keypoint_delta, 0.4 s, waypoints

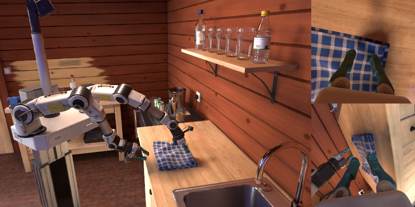R -77 679 1110, 87 49 3, -49 87 -2, 16. L 161 693 1195, 44 90 4, 8 0 -100, 31. Camera 1678, -1 32 95, 100 3 0

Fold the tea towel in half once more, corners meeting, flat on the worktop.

R500500500500500500500500500 L503543468507497498508497498
